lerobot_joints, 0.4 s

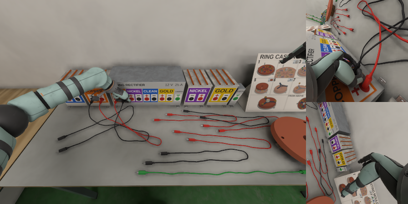R joints 112 111 -74 111 122 -86 28, 471 -410 343, 11 -27 -96, 93 36 0, 61, tips 13 -11 103, 13 89 104, 5 37 63. L joints 79 50 -65 72 115 -68 -51, 639 164 46, 35 17 -92, 7 98 21, 4, tips 19 -29 87, 15 -53 91, 5 -38 52. Torso joints 188. Base. Head 0 34. Camera 184 -1 507, 70 0 -72, 0 -100 0
{"right_j1.pos": 112.1, "right_j2.pos": 110.6, "right_j3.pos": -73.7, "right_j4.pos": 111.4, "right_j5.pos": 121.9, "right_j6.pos": -86.4, "right_j7.pos": 27.6, "right_grip.pos": 75, "right_thumb_x.pos": 12.8, "right_thumb_y.pos": -10.6, "right_thumb_z.pos": 103.2, "right_index_x.pos": 13.0, "right_index_y.pos": 88.9, "right_index_z.pos": 103.9, "right_middle_x.pos": 5.0, "right_middle_y.pos": 36.8, "right_middle_z.pos": 62.5, "left_j1.pos": 78.9, "left_j2.pos": 49.9, "left_j3.pos": -65.0, "left_j4.pos": 72.4, "left_j5.pos": 115.0, "left_j6.pos": -68.1, "left_j7.pos": -50.5, "left_grip.pos": 5, "left_thumb_x.pos": 18.8, "left_thumb_y.pos": -28.6, "left_thumb_z.pos": 87.2, "left_index_x.pos": 15.3, "left_index_y.pos": -53.2, "left_index_z.pos": 91.5, "left_middle_x.pos": 5.2, "left_middle_y.pos": -37.8, "left_middle_z.pos": 52.3, "t1.pos": 187.7, "forward.pos": 0.0, "left.pos": 0.0, "turn_left.pos": 0.0, "pan.pos": 0.0, "tilt.pos": 34.4}

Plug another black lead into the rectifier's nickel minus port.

{"right_j1.pos": 112.1, "right_j2.pos": 110.7, "right_j3.pos": -73.7, "right_j4.pos": 111.5, "right_j5.pos": 122.0, "right_j6.pos": -86.4, "right_j7.pos": 27.6, "right_grip.pos": 75, "right_thumb_x.pos": 12.6, "right_thumb_y.pos": -10.3, "right_thumb_z.pos": 103.3, "right_index_x.pos": 13.4, "right_index_y.pos": 89.0, "right_index_z.pos": 104.2, "right_middle_x.pos": 4.8, "right_middle_y.pos": 36.4, "right_middle_z.pos": 63.2, "left_j1.pos": 80.2, "left_j2.pos": 52.6, "left_j3.pos": -65.1, "left_j4.pos": 77.6, "left_j5.pos": 115.2, "left_j6.pos": -69.0, "left_j7.pos": -46.4, "left_grip.pos": 8, "left_thumb_x.pos": 18.8, "left_thumb_y.pos": -26.4, "left_thumb_z.pos": 88.1, "left_index_x.pos": 15.2, "left_index_y.pos": -53.6, "left_index_z.pos": 91.4, "left_middle_x.pos": 5.2, "left_middle_y.pos": -38.1, "left_middle_z.pos": 52.1, "t1.pos": 187.7, "forward.pos": -0.1, "left.pos": 0.1, "turn_left.pos": 0.0, "pan.pos": 0.1, "tilt.pos": 34.4}
